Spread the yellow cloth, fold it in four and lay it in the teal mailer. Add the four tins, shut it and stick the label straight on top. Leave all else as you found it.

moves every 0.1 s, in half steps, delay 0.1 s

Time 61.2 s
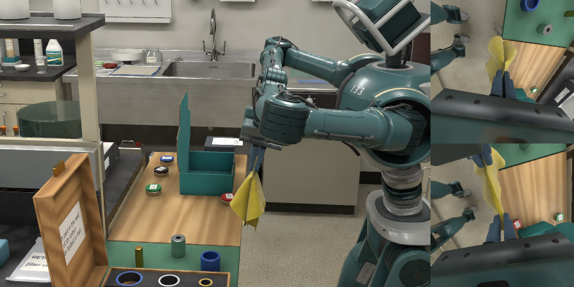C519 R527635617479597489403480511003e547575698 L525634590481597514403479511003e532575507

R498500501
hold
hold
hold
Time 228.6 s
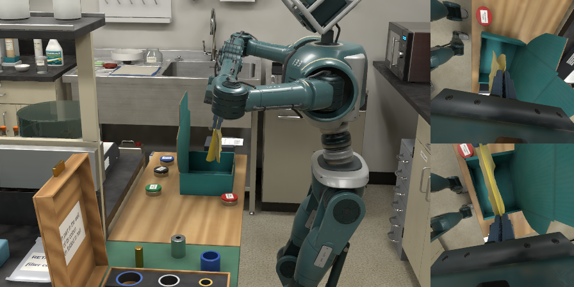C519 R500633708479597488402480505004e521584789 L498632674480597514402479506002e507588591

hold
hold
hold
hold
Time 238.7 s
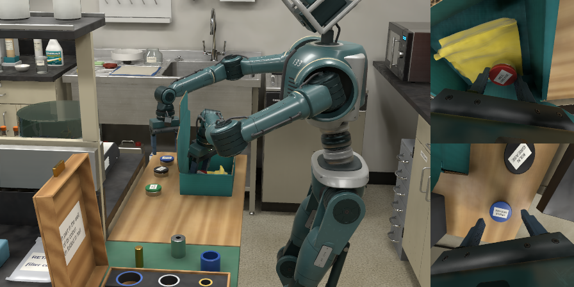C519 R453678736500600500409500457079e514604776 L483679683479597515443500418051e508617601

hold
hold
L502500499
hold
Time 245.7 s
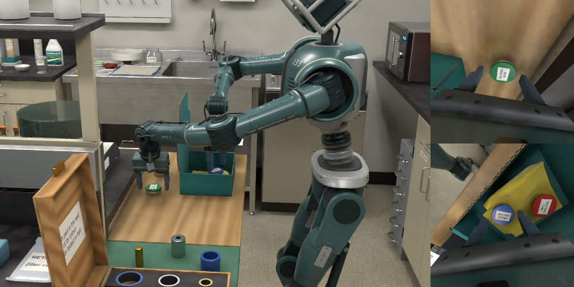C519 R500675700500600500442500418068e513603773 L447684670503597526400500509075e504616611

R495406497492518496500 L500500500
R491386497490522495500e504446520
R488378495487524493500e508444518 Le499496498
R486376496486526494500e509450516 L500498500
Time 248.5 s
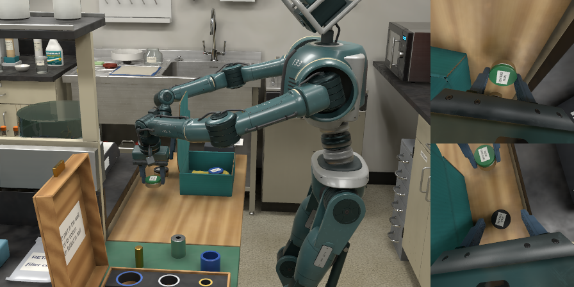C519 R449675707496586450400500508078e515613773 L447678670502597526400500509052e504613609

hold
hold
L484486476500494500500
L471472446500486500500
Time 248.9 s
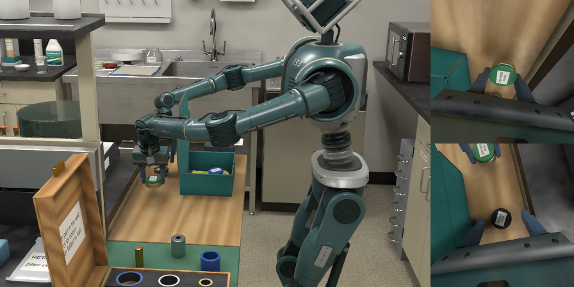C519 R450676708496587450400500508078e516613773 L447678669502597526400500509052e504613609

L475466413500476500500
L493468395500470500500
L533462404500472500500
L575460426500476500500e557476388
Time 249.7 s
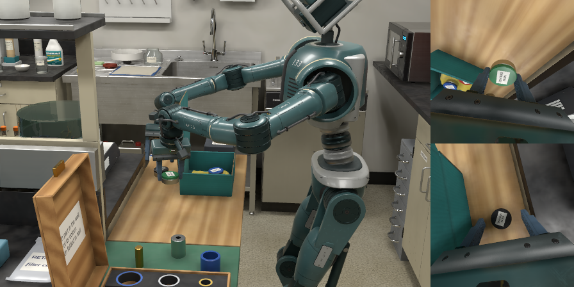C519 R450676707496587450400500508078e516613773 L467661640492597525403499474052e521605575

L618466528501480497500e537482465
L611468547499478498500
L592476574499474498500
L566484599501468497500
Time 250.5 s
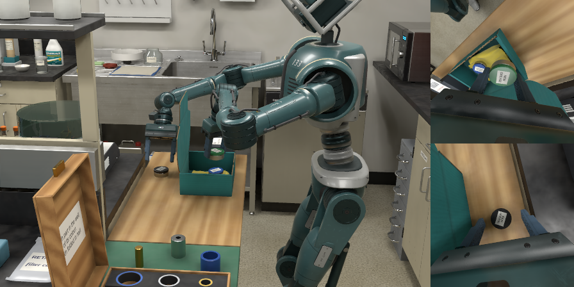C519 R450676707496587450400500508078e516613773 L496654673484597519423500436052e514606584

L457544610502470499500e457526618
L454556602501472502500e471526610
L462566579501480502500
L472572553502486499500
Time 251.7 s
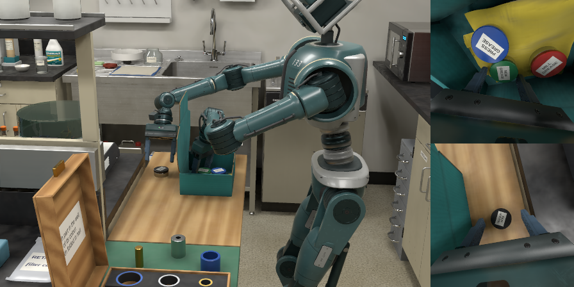C519 R450676707496587450400500508078e516613773 L484682702479597515442500418063e505622619

hold
L500500500
hold
R500504500 L500498500
R506522500 L500488500
R513540500 L500476500
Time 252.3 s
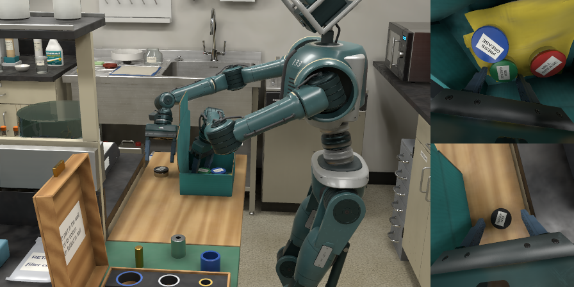C519 R450677707496587450400500508078e516613773 L484682702479597515442500418063e505622619

R511546501 L500458500
R504540501502502499462 L501444497500498500467e488468495
R500524500 L509440482499494496500
R500508500500500500500 L521444460498488492500
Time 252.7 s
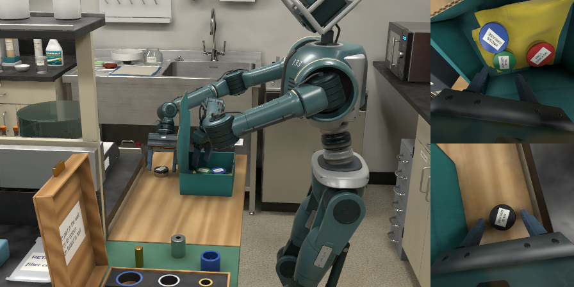C519 R452686707496587451400500509073e517618772 L485671701479597515444500417055e503617619

L537450432498484492500
L551456407496482493500
L556470392495482491500
R500496500 L559480387497484490500
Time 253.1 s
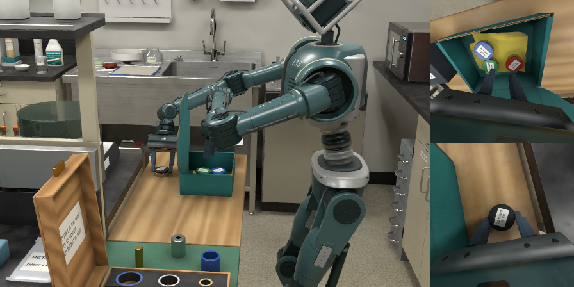C519 R452686707496587450400500509052e517618772 L494661685483598511454501411030e505613606

R500484500 L559488385497484490500e548484397
R500470500 L556490384495484491500
R500466500 L552488383495484491500
R502468499 L545484381495482491500
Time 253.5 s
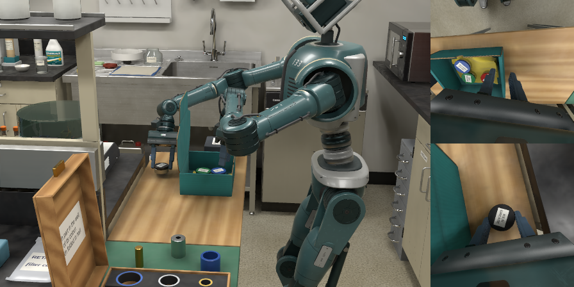C519 R452682708495587451400500509052e517617773 L506658659488599507465502406030e515610584

R500480500 L534480380496478489500
L525478385495474485500
R500500500 L523484405493474485500
L520492431494476487500
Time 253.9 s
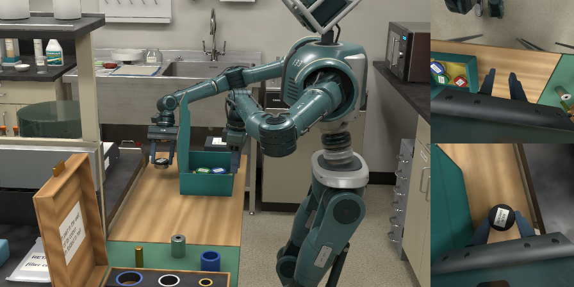C519 R452678708495587451400500509052e517615774 L513653634496600502483502402030e536602563

L511498463496486493500
hold
hold
hold
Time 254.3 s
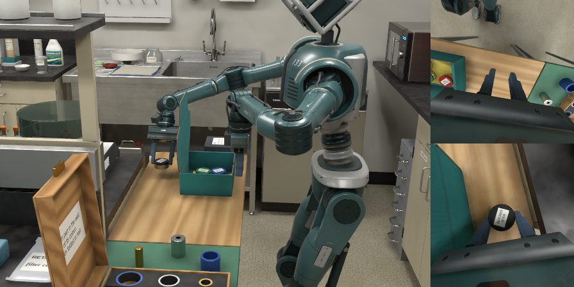C519 R452678708496587451400500509052e517615774 L516652627500600500491500400030e544599558

R488480523500508500500e502484514 L499500498
R476460551500520500500e508472533
R471454582498536501500e521472554
R475458606498548501500e534472569 L501500502
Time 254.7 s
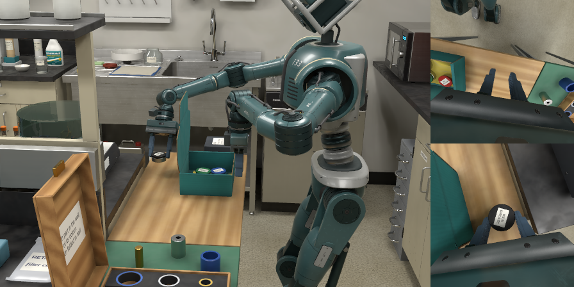C519 R448673715490587451402500520052e517612778 L516652627500600500491500400030e544599558

R495460619498556501500
R528468617499560498500
R566474597499560498500
R594478571500558500500
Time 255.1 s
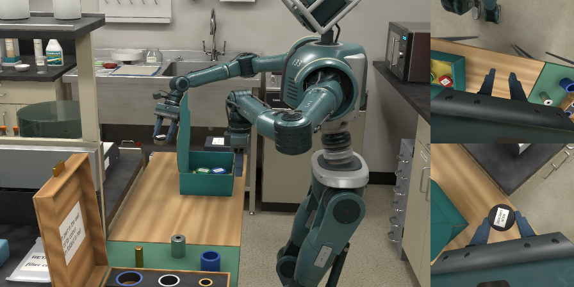C519 R450665741470587460420500560052e529606796 L516652627500600500491500400030e544599558

R611484541497554499500
R619488511497552499500
R618492476499548498500
R609494445499544498500e517502507
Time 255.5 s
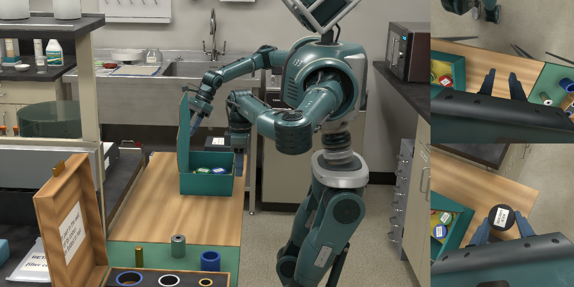C519 R475662748456586476451500587052e551601812 L516652627500600500491500400030e544599558

R590496418499540496500e465514482
R566498396499534498500
R547502383499528498500
R533502379499526498500
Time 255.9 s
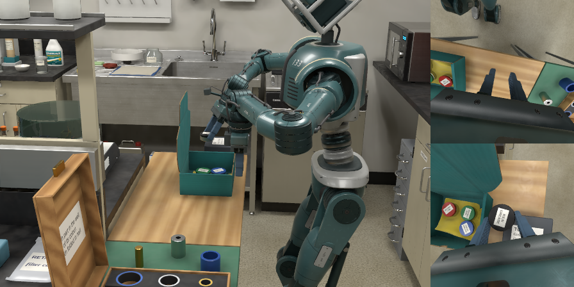C519 R493660729451586489478500598052e545604809 L516652627500600500491500400030e544599558

R524506375499522498500e385546374
R517512373499520498500e402544361
R509522376498520501500e428548355
R507532381498520501500e452546358
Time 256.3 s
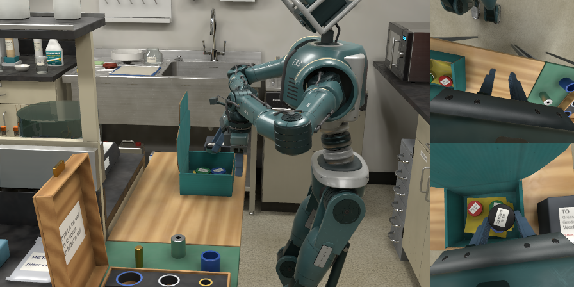C519 R497662702450587498495500600052e521615783 L516652627500600500491500400030e544599558

R504548400499516498500
R501560429500514500500
R500560460498508501500
R500552485498502501500
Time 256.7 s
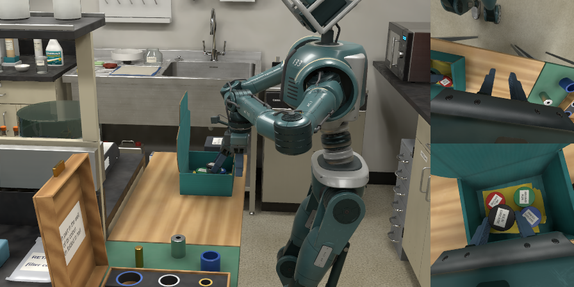C519 R498673682450587504508499600052e515625756 L516652627500600500491500400030e544599558

R499546498
R500540500500500500511e506512500
R501530502e502504499
hold
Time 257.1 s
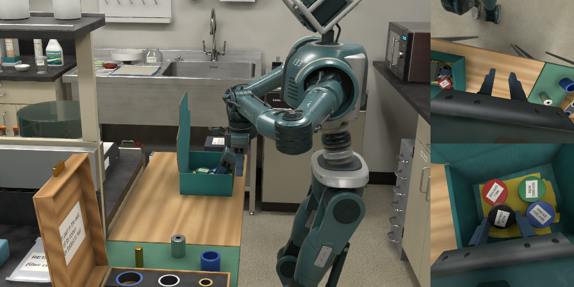C519 R498682681449586504509500600059e517629754 L516652627500600500491500400030e544599558

R499500503499500498500
R501498502
hold
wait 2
R500488500
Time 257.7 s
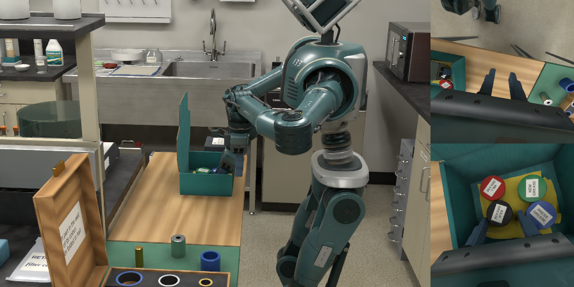C519 R498683682450587504509500600063e517629754 L516652627500600500491500400030e544599558

R500474500
R500458500
R502444499
R506436498
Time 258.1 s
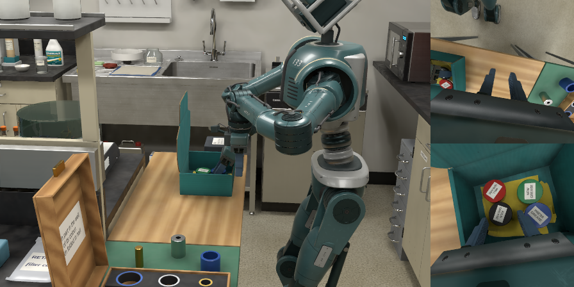C519 R498677682450587504509500600063e516628755 L516652627500600500491500400030e544599558

R512432498e485472492
R514432498e480462489
R512438498e478452490
R508464498e485466492
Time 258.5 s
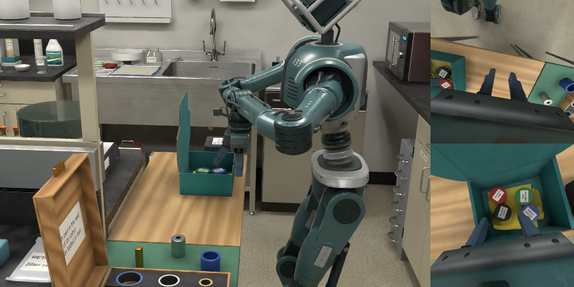C519 R500663681450587504508500600063e513621753 L516652627500600500491500400030e544599558

R502488499e494486495
hold
hold
R500502500 B499500500
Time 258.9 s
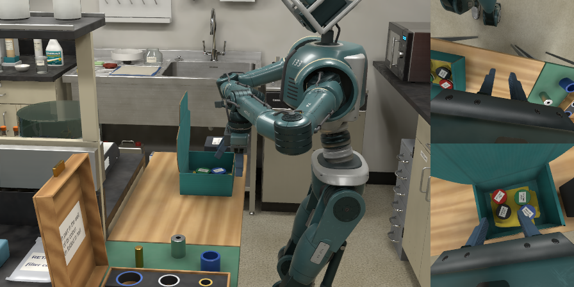C519 R501658681450587504509500600063e511617752 L516652627500600500491500400030e544599558

B491500500
B476501500
B461501500
B452500500
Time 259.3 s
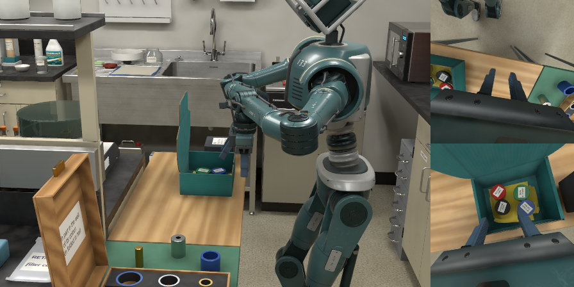C519 R507658681451587504509500600063e515617752 L522653627500600500491500400030e549599557

B450500501
B455501501
B467501500
B483500500
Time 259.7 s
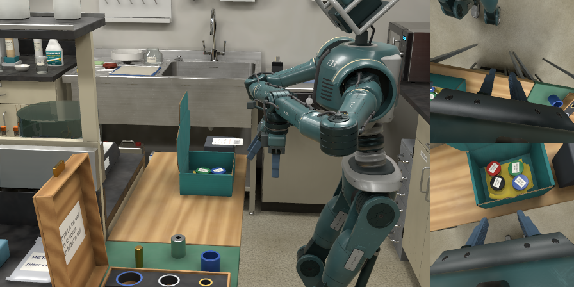C519 R529658679450586504508500600063e536617750 L544652625500600500491500400030e570599556

hold
hold
hold
hold
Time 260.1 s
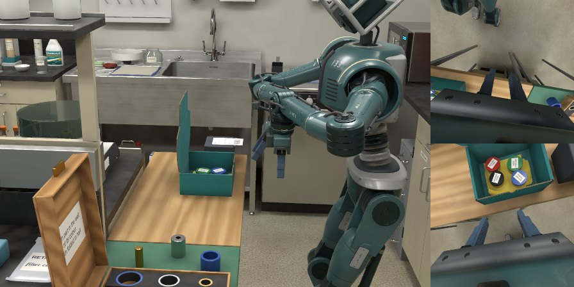C519 R531658679450587504508500600063e541617750 L545652625500600500491500400030e575599555

hold
hold
R497500503500498500467 L494498502501502502500
R486494523497488505500 L471490509506518506500
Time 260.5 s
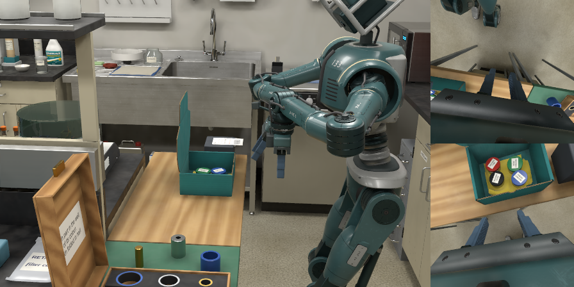C519 R531658679450587504508500600063e540617750 L545652625500600500491500400030e574599555

R469488547492476509500 L443480518514536512500
R453484571491464511500 L415468529520550517500
R441478587490458514500 L394462535525562519500
R439476592488452514500e585454666 L381462535526566523500
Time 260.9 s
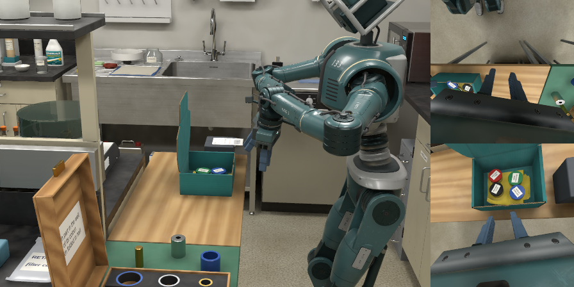C519 R523655691445583488487505599031e544613768 L531647629492599513461509408030e573599556

R438476591486448517500e605452649 L380464533527566525500
R441478587485446519500e613456622 L386466531526566523500
R444478582485446519500e601450590 L392470530526562521500
R451478565488454516500 L413476525520548517500
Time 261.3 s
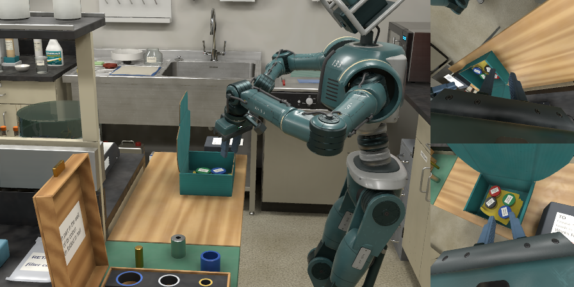C519 R510651710447574458449512585030e565603800 L505639637488592538420514442030e564600561

R462480547490464514500 L436484518515534514500
R470484539491470511500 L448486516512528511500
R470486539493472511500 L450486515509526510500
R468488539495472510500 L448488516509526510500
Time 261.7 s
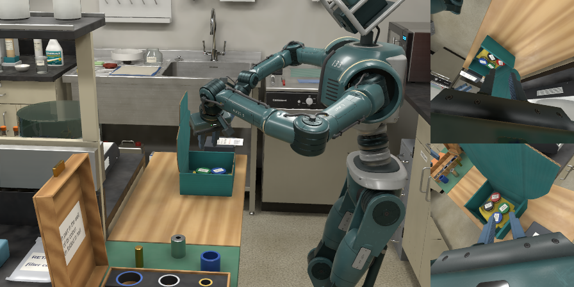C519 R502647721455565439427512567030e577596809 L491635641492585551406511467030e556603568

R463486541493468511500e506534500 L445486519511526509500
R461484544493464511500e497552490 L440484523512526511500e456496547
R461484544492464513500e484550484 L439486525510528512500e455490556
R455482543492464513500 L448494527509526510500
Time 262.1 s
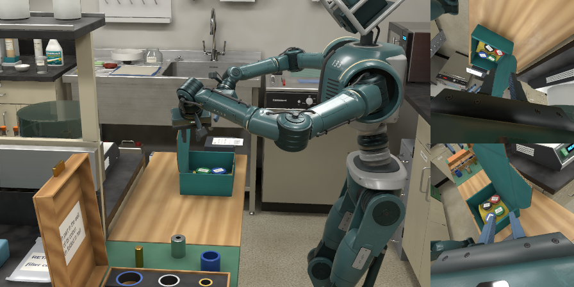C519 R493644731467558425412510546030e578602808 L478632645497580559401506488030e547603577

R445480544492464513500 L458502528509520508500
R440480542492464513500 L468506525506516506500
R446486523491464511500 L482504516504510505500
R455494504491468511500
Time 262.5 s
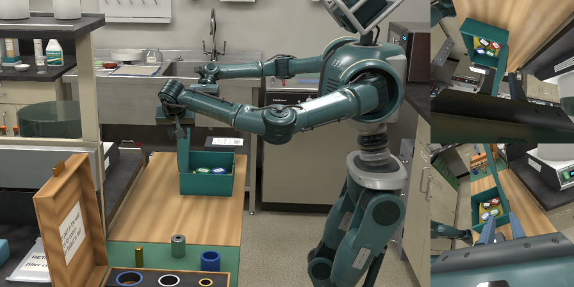C519 R481639740485549414402503519030e566608800 L470632651502577564400501503030e538603589

R474500496496480508500
hold
R499500503 L500500500
hold
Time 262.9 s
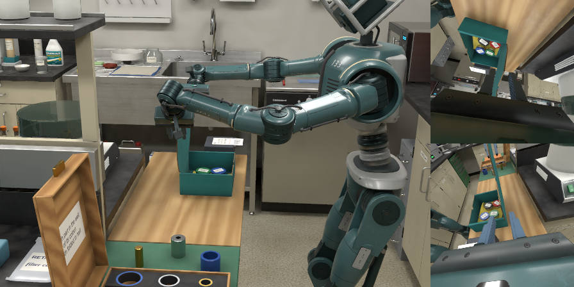C519 R476639739494545411400500507030e555609788 L469632651502577564400500503030e538603590

hold
hold
R498502501 L500500500
L497500499
hold
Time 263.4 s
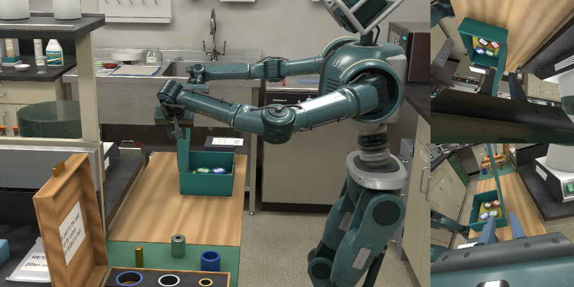C519 R476639739494546411400500507030e555609788 L469632651502577564400500503030e538603590

hold
hold
R501506483 L502512514
R502512466 L502526527
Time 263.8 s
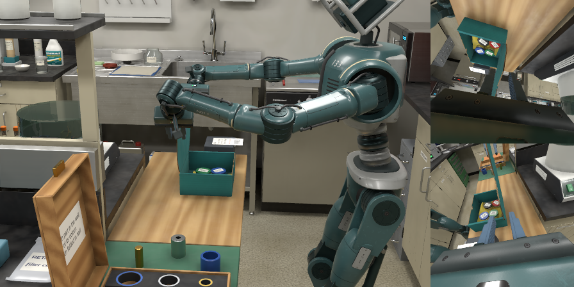C519 R476639739493546411400500507030e555609788 L469632651502577564400500503030e538603591

R500518460 L501534531
R498518461497500499500 L501534529
R499518463e495506491 L502532527
R496516468500500500470 L501528523500500500481
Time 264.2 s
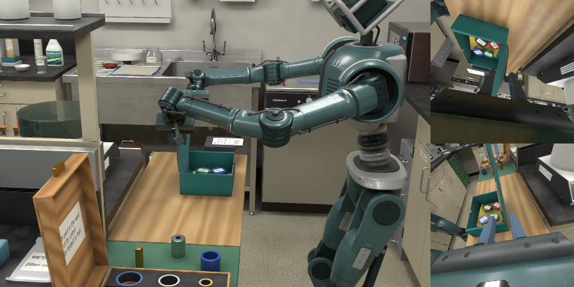C519 R476643730494545411400500507030e554612787 L469639658502577564400500504030e537606593

R497508482 L500516515
R500504494
L500500500
hold
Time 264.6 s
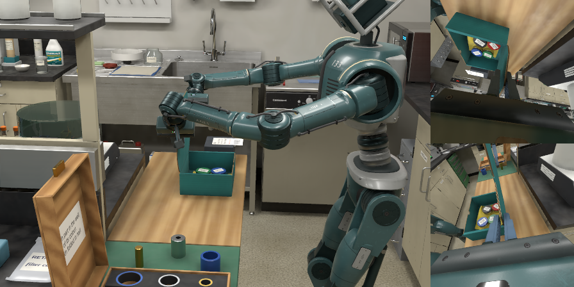C519 R476645727494545411400500507005e554612785 L469642660502577564400500504011e537608595

hold
R501500502500502500500
R503500501500512500500 L504500499500490500500
R506500500500524500500 L508500500500476500500
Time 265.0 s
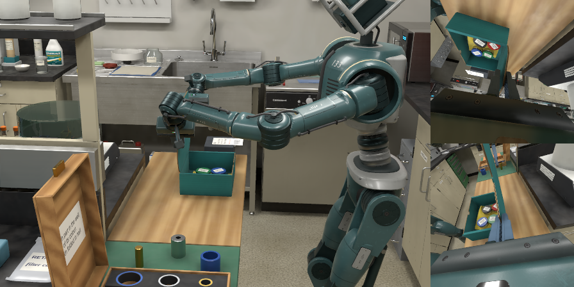C519 R476645727492545411400500509002e554612786 L469642660502577564400500502011e537608595

R512500498500538500500 L513500502500460500500
R518500497500550500500 L516500503500450500500e533500444
R520500496500550500500 L516500505501450502500
R517500495502546499500 L517500507501454502500
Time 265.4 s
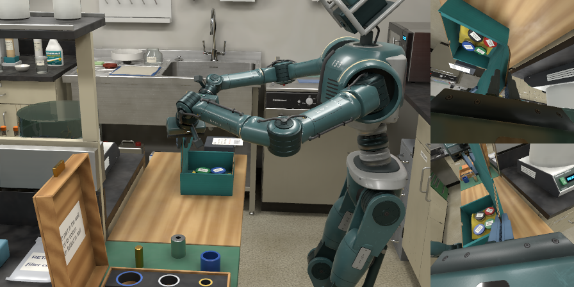C519 R479645726465545418408500539002e566613798 L472643661481577561404499471011e542610585

R512500492502540499500e529460531 L515500508501462502500
R510500491501532502500e510450520 L513500508503468501500
R506500492501522502500e501458510 L509500508502476499497
R504498492500516500500 L506500506500484500500
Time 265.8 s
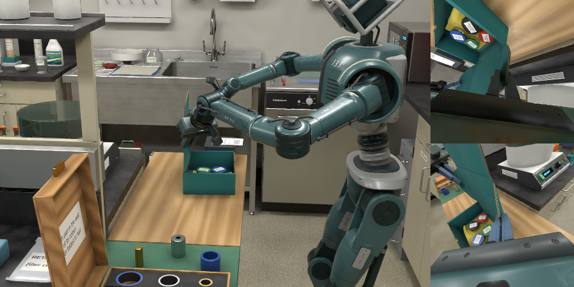C519 R482645725442544431423498564002e574606805 L475642662464576554416498446011e547609579

R505500494500512500500e494470502 L504500505500486500500
R505500494500512500500e496488499 L503500503501486502503
R507498489500512500500 L503500503501486502500
R507500489500514500500 L506500506503482501500
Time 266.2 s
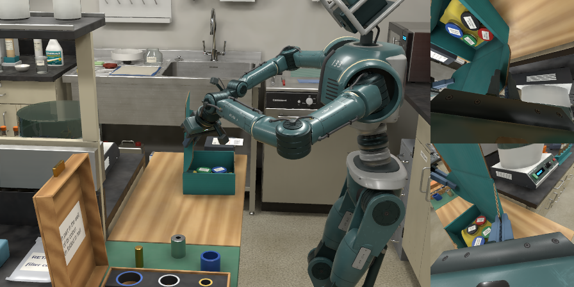C519 R483645724435544437430498571002e574600806 L476642663457575550422498437011e548609578

R505502490500520500500 L506500506503478501500
R505502490501524502500 L507502508501476502500
R507504487499534504500 L510504512501466504500
R510506484499546504500e504586465 L515506514502456506500
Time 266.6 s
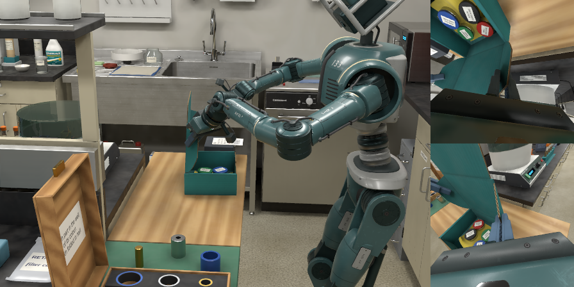C519 R485645722425542449443497582002e577612806 L477643664448574542435497424011e548610578

R511508482497554505500e490588449 L516506516504448507500
R509508481496556508500 L512506517505442509500
R509508481496552508500 L510508518507444508500e474528556
R507510483495548506500 L510506518507448508500e474524558
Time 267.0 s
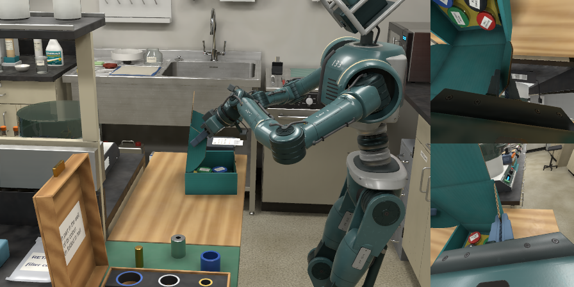C519 R488645719408535483481498598002e577632795 L481643667431569520469498405011e545615584

R510512484495542510500 L510506513506456513500
R512514486496534514500 L514508510507464517500
R513516490499524517500 L516510505506474519500
R515518493502516518500 L518512503505484522500
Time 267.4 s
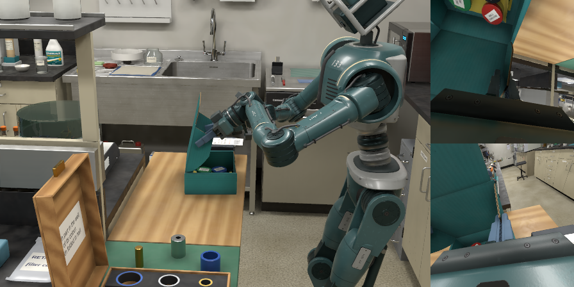C519 R490647715403524509510502599002e574646779 L483645670421561502499502400011e541621595

R518520497503508522500 L520516502503492524500
R518522498505504524500e518512498 L519518500501498525500
R516524499507500523500 L518520498502502527500
R515524500509498522500 L518520498500502527500e516518491
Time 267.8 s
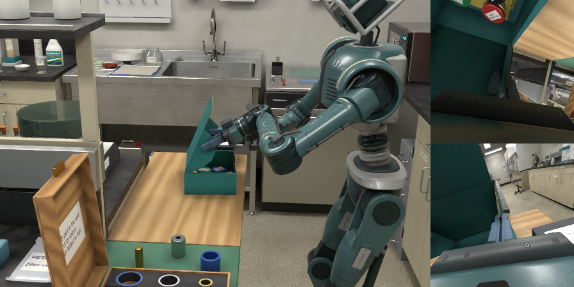C519 R494650715401505515515506599002e579651776 L488648670411545499503505400011e544626596

R515524500508496520500 L516520499498504521500
R510520499509496516500 L512514498499504517500
R504514499 L506508500501502510500
L503504501
